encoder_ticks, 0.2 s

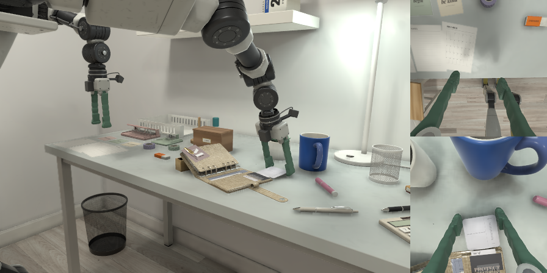R joints 113 19 -121 47 -48 5 -44, 796 -340 20, 31 -6 -95, -17 -99 0, 72. L joints 131 35 -114 118 -71 2 -13, 480 234 137, 0 0 -100, -9 -100 0, 83. Torso joints 444. Camera -91 -869 346, 70 68 -22, 70 -71 0
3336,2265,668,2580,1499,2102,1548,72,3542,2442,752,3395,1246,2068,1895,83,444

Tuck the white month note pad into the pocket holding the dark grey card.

3339,2274,671,2600,1497,2092,1554,68,3542,2442,752,3395,1246,2068,1895,83,444
